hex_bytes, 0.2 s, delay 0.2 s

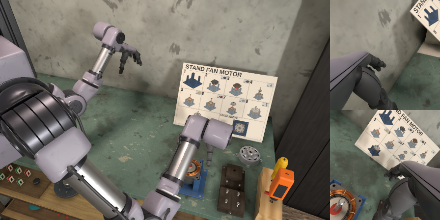R 184 675 573, 3 100 -1, 31 0 95, 96, tips 15 -12 123, 26 106 124, 5 106 125, -11 40 66, -27 38 59. L -155 575 1001, 0 100 0, -66 0 -75, 96, tips 15 12 123, 26 -105 124, 5 -106 125, -16 -106 122, -40 -102 103. Base. Camera 810, 1 64 77, 100 -2 0

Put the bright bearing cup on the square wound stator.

6F19308838128209C7000800800800800800800800800800800800800800800800800800800800800800000800800800800800800800800800800800800800800800800800800
